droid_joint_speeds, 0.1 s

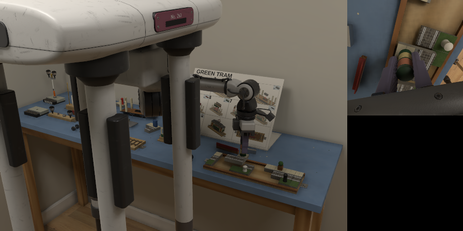R joints -39 83 94 132 -83 -92 -32, 555 -160 71, -1 1 -100, -87 -49 1, 23. Torso joints 675. Base. Camera -561 -545 655, 79 49 -36, 52 -86 -2

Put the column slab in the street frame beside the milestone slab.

[-0.03, -0.01, 0.07, 0.06, 0.18, 0.05, -0.03, 1.00, 0.000, 0.000, 0.000, 0.00]
